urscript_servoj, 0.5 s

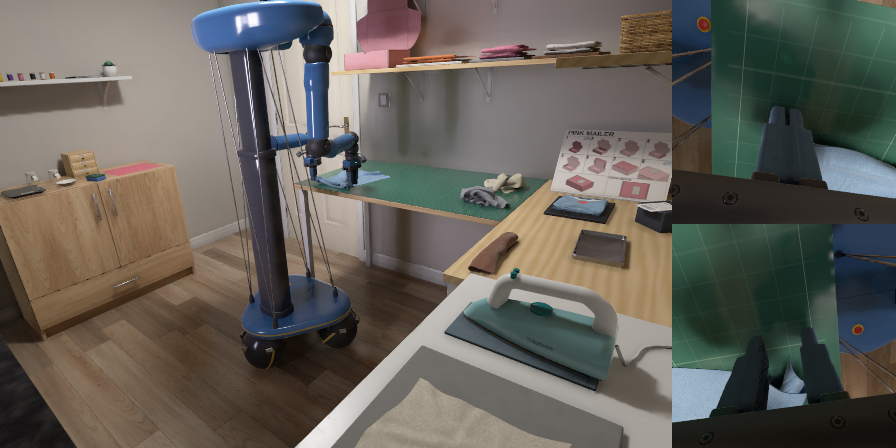R joints -13 -13 105 0 -92 -77, 347 -152 841, 0 0 -100, -100 -1 0, 30. L joints -17 -11 101 0 -90 -73, 356 134 827, 1 0 -100, 100 0 1, 2. Torso joints 786. Base. Camera -1194 -1401 1380, 70 62 -36, 65 -76 -6
servoj([-0.2328, -0.2237, 1.8363, 0.0009, -1.6138, -1.3454]) # right
rq_move(173) # right
servoj([-0.2896, -0.1867, 1.7591, -0.0021, -1.5680, -1.2792]) # left
rq_move(250) # left
set_torso([0.786])
set_base([0.000, 0.000, 0.0000])

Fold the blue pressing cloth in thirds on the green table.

servoj([-0.0415, -0.1077, 1.8085, 0.0014, -1.7002, -1.7460]) # right
servoj([-0.2902, -0.1864, 1.7592, -0.0023, -1.5692, -1.2786]) # left
rq_move(255) # left
set_base([0.000, 0.000, 0.0001])
